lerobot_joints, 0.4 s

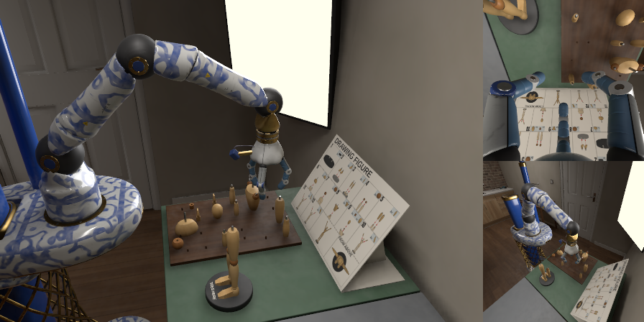R joints 18 39 18 84 -13 59 -57, 583 -55 231, -1 0 -100, 49 87 -1, 66, tips 0 -41 147, 35 20 147, -36 21 147. Torso joints 588. Base. Camera 332 -933 828, 18 85 -49, 98 -21 -2
{"j1.pos": 17.5, "j2.pos": 38.7, "j3.pos": 17.5, "j4.pos": 84.4, "j5.pos": -13.0, "j6.pos": 59.3, "j7.pos": -57.2, "grip.pos": 47, "thumb_x.pos": 0.0, "thumb_y.pos": -41.3, "thumb_z.pos": 146.8, "index_x.pos": 35.3, "index_y.pos": 20.3, "index_z.pos": 146.8, "middle_x.pos": -36.0, "middle_y.pos": 20.9, "middle_z.pos": 146.7, "t1.pos": 588.0, "forward.pos": 0.0, "left.pos": 0.0, "turn_left.pos": 0.0}

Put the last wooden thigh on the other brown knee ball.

{"j1.pos": 7.6, "j2.pos": 50.4, "j3.pos": 16.6, "j4.pos": 70.5, "j5.pos": -14.7, "j6.pos": 61.1, "j7.pos": -50.0, "grip.pos": 47, "thumb_x.pos": 0.0, "thumb_y.pos": -41.3, "thumb_z.pos": 146.7, "index_x.pos": 35.4, "index_y.pos": 20.3, "index_z.pos": 146.8, "middle_x.pos": -36.1, "middle_y.pos": 21.0, "middle_z.pos": 146.6, "t1.pos": 588.0, "forward.pos": 0.0, "left.pos": -0.1, "turn_left.pos": 0.0}
